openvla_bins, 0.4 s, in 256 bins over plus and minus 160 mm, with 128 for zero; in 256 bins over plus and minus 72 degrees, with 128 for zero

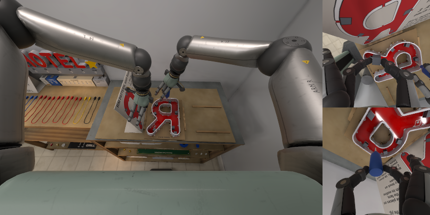R 41 -114 708, -19 40 90, -72 56 -40, 28, tips 0 -24 144, 23 77 145, 0 22 147, -23 78 145. L -97 6 617, -9 53 85, 47 -73 50, 18, tips 0 19 145, 23 -101 131, 0 -16 147, -23 -98 134. Base. Head 0 55. Camera 730, 0 -57 -82

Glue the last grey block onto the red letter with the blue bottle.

128 128 128 128 128 128 28 128 128 128 128 128 128 128 128 128 128 128 128 163 183 181 128 136 141 29 128 128 128 128 128 128 128 128 128 128 128 128 128 128 128 128 128
